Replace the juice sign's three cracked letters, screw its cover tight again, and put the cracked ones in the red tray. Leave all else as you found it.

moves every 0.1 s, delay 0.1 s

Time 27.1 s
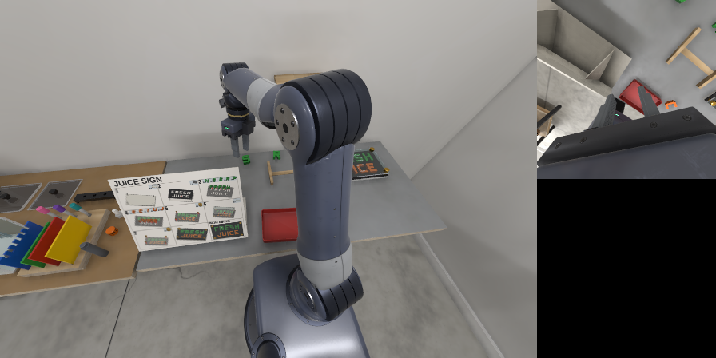C553 R480611365496599486559514580042e518532299 E492552

R541529514505515497500
R536537513504514498500
R531541511504512498500
R529543510504511498500
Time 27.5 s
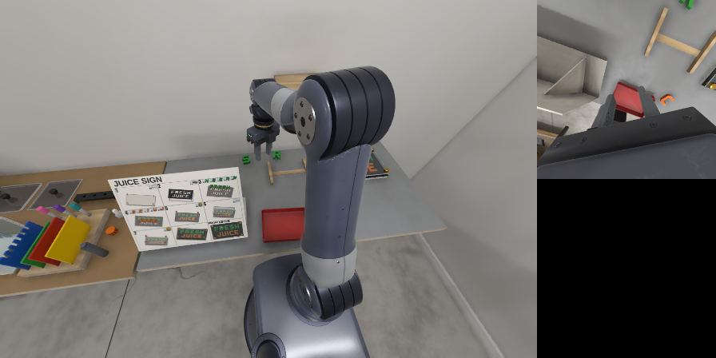C553 R496625371497600492575508565042e522533302 E492552

R528544510504510498500
R526545510503510498500
R524545508503509498500
R518542506503507499500
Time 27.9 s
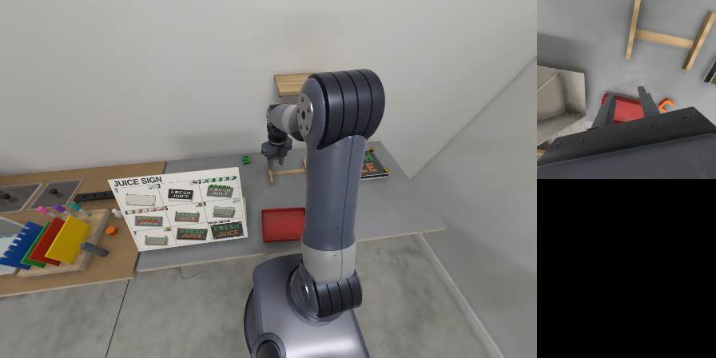C553 R508645376499600497585502553042e523538312 E492552

R511537503502504499500
R505527501501502499500
R502518500
R501508499
